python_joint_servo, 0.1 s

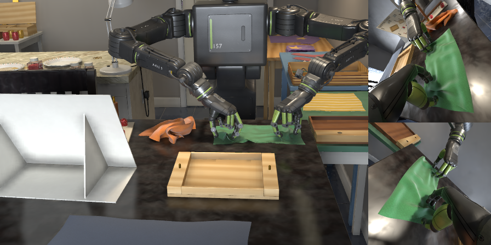R joints 87 29 -103 93 99 -38 -29, 484 -2 928, 10 1 -99, 10 100 2, 40, tips 15 19 124, 24 74 125, 7 75 125, -10 40 66, -22 39 60. L joints 82 62 -97 108 93 -39 -28, 468 195 931, 11 0 -99, -41 91 -4, 42, tips 15 -18 124, 24 -75 125, 6 -75 125, -10 -41 66, -22 -39 59. Torso joints 459. Base. Camera 1840 70 1482, -93 -14 -35, -13 99 -4
right.servo_j([1.519, 0.514, -1.802, 1.628, 1.726, -0.664, -0.508])
right.gripper.move(0.040)
right.move_thumb(0.015, 0.019, 0.124)
right.move_index(0.024, 0.074, 0.125)
right.move_middle(0.007, 0.075, 0.125)
right.move_ring(-0.010, 0.040, 0.066)
right.move_little(-0.022, 0.039, 0.060)
left.servo_j([1.425, 1.079, -1.695, 1.879, 1.630, -0.678, -0.481])
left.gripper.move(0.042)
left.move_thumb(0.015, -0.018, 0.124)
left.move_index(0.024, -0.075, 0.125)
left.move_middle(0.006, -0.075, 0.125)
left.move_ring(-0.010, -0.041, 0.066)
left.move_little(-0.022, -0.039, 0.059)
torso.move(0.459)
base.move(0.000, 0.000, 0.000)

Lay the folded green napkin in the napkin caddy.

right.servo_j([1.534, 0.520, -1.793, 1.638, 1.732, -0.679, -0.502])
right.gripper.move(0.041)
right.move_index(0.024, 0.074, 0.126)
right.move_ring(-0.010, 0.040, 0.065)
right.move_little(-0.021, 0.039, 0.060)
left.servo_j([1.438, 1.083, -1.686, 1.885, 1.637, -0.695, -0.476])
left.move_index(0.024, -0.076, 0.126)
left.move_ring(-0.010, -0.041, 0.065)
left.move_little(-0.021, -0.039, 0.059)
